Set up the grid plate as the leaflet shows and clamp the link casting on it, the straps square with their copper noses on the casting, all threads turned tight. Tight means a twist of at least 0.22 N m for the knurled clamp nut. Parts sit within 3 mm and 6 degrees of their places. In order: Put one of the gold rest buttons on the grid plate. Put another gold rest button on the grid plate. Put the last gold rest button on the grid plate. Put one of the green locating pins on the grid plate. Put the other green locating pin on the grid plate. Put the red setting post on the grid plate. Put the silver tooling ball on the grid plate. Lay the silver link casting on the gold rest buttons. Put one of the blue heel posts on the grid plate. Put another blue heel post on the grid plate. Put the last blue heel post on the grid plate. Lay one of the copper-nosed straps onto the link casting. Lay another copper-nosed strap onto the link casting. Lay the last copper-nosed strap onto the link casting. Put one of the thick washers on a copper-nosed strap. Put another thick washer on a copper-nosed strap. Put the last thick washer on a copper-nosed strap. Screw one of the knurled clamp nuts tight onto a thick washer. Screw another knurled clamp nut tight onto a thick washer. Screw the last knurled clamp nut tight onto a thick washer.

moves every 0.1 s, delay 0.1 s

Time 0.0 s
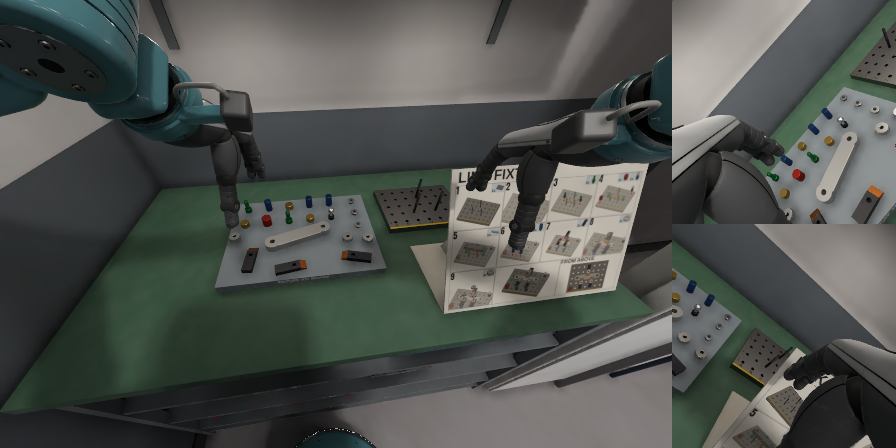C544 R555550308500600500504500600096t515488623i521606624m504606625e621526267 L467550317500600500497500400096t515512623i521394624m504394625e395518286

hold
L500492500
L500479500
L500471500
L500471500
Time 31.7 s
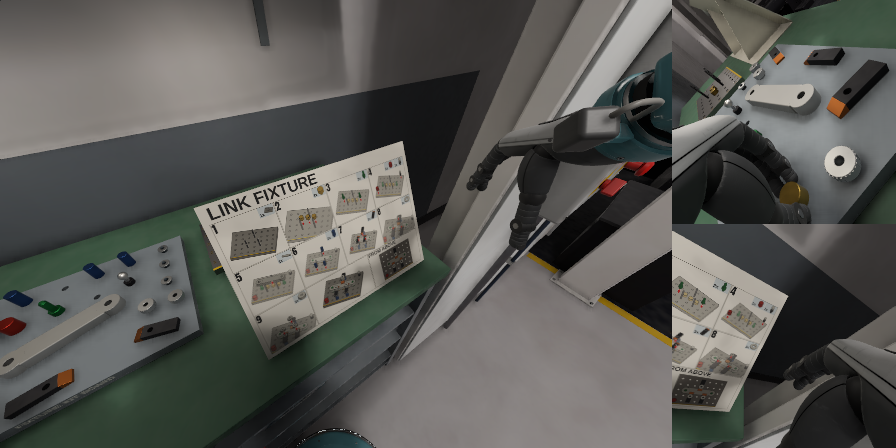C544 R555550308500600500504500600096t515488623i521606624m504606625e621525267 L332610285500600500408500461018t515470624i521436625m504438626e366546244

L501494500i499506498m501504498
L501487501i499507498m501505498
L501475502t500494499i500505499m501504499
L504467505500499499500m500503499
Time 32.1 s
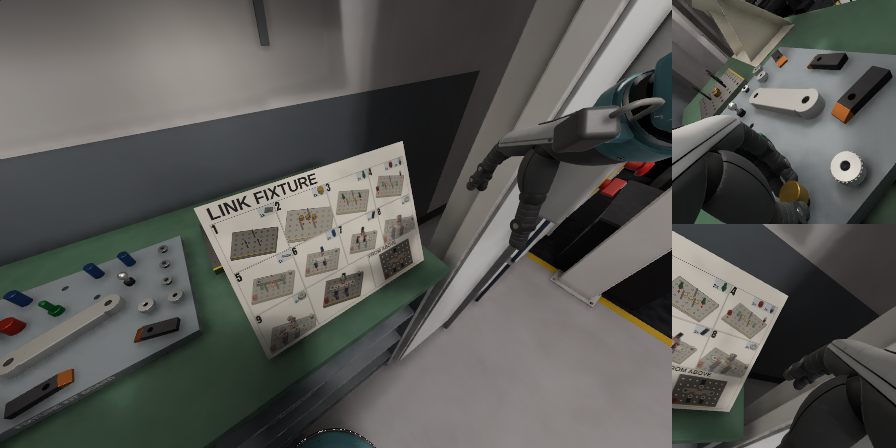C544 R555550308500600500504500600096t515488623i521606624m504606625e621525267 L332606285499600500408499461017t516469624i521436625m504438625e365545243

L516472518500495499500t500493498
L529483533500492500500t500491497i499505498
L535491540500491500500t500490497i499506498m500504498
L537494542500490500500t500490497
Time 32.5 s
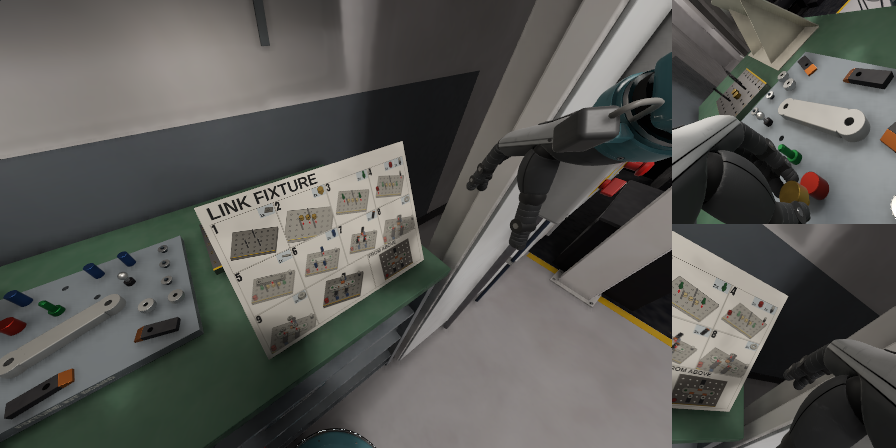C544 R555550308500600500504500600096t515488623i521606624m504606625e621525267 L342595297499600500412499452017t516469624i521436625m504439625e364541236

L537496543500490499500
L537497543501490499500
L538498542501490500500
L538498541501490500500
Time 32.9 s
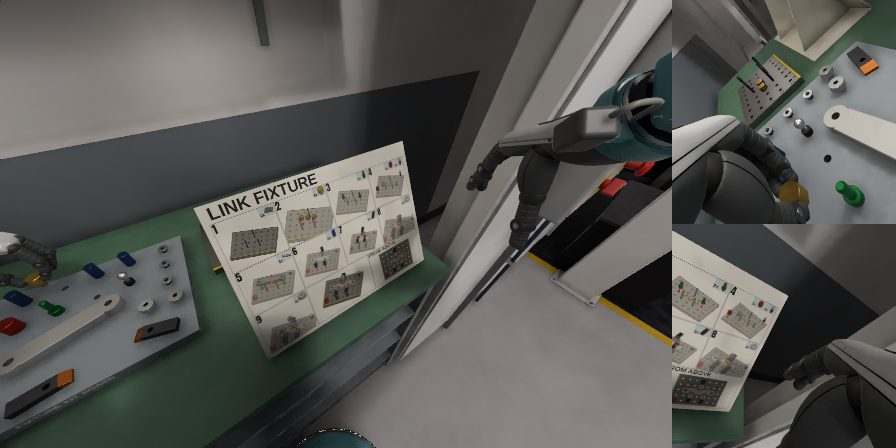C544 R555550308500600500504500600096t515488623i521606624m504606625e621525267 L355594312500600499419499441017t515469624i521436625m504439625e364541238

L539498541501490499500
L540498539501490499500e502499518
L541498537500490500500e503497519
L542497536501489500500e504496520
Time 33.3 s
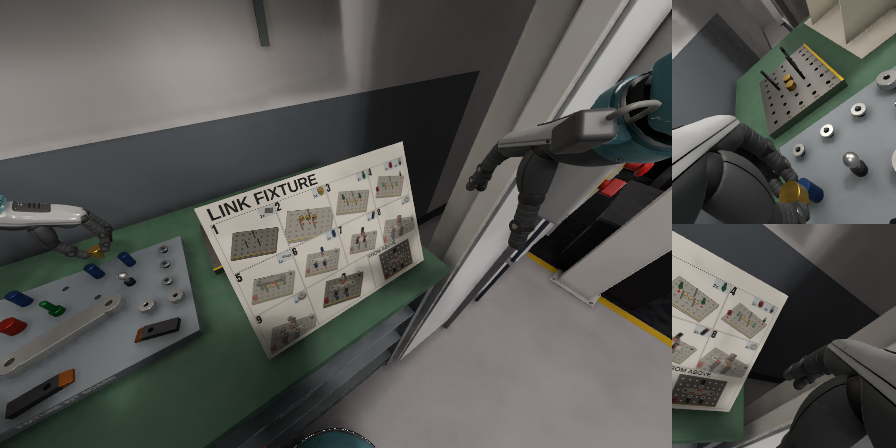C544 R555550308500600500504500600096t515488623i521606624m504606625e621526267 L374594331500600499430499429017t515469624i521436625m504439625e366542247

L544497535501489500500e506500521
L545497533500490500500e507500523
L547498530500490500500e508499523
L547496529501489500500
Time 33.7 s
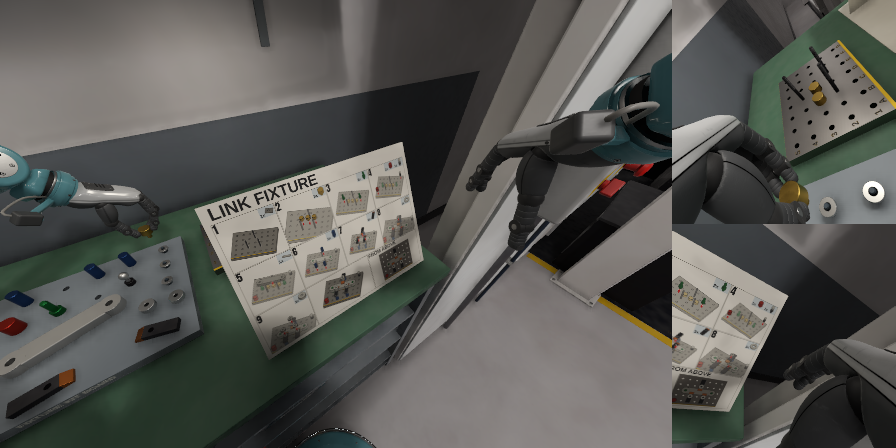C544 R555550308500600500504500600096t515488623i521606624m504606625e621525267 L391593344500600499440499420017t515469624i521436625m504439625e368541254

L548496527501489499500
L550497524500489499500
L551498523500489500500
L551497522501489500500
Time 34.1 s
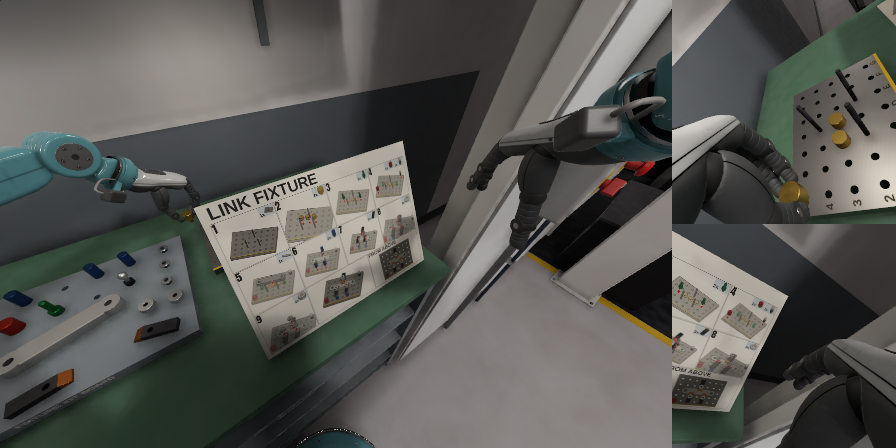C544 R555550308500600500504500600096t515488623i521606624m504606625e621525267 L415591356500600499455499411017t515469624i521436625m504439625e375540269

L551497521501490500500e522493531
L551497520500490500500e526492532
L551499521500489500500e531494534
L549505520500489500500e532499531
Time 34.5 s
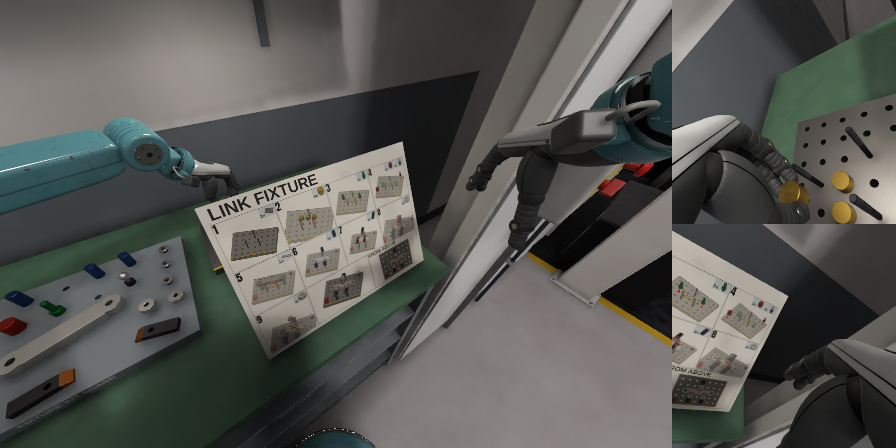C544 R555550308500600500504500600096t515488623i521606624m504606625e621526267 L436591365500600499469499405017t515469624i521436625m504439625e386538283

L539518516501492500500e527506524
L526531510501495500500e520512517
L512533505500497499500e511514509
L503528501500499499500e504512503
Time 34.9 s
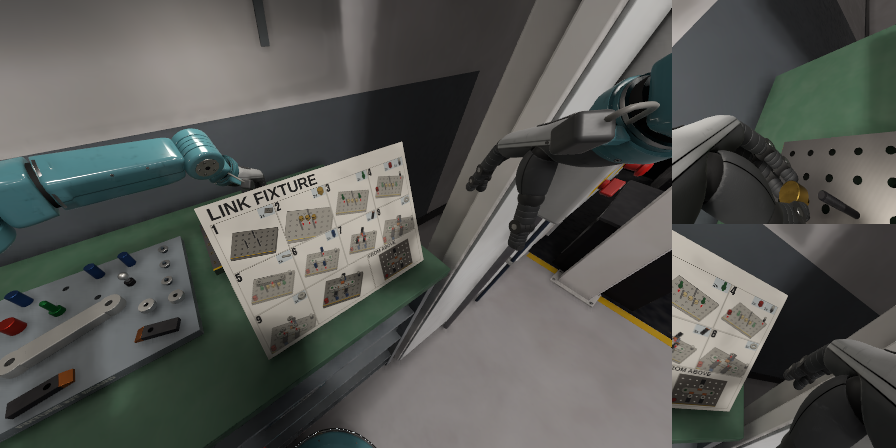C544 R555550308500600500504500600096t515488623i521606624m504606625e621526267 L448599369499600500478500403017t515469624i521436625m504439625e395540290

L500516500
L500507499
hold
hold
